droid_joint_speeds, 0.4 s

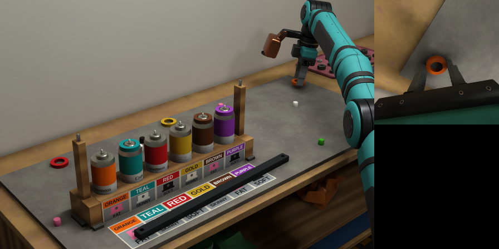R joints 53 43 39 10 97 -84, 682 -764 37, 14 9 -99, -54 84 0, 44. Base. Camera 29 897 738, 49 -75 -44, -84 -55 -1

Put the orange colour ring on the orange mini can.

[-0.15, -0.36, 0.47, -0.01, -0.13, 0.12, 0.69, 0.000, 0.000, 0.000]
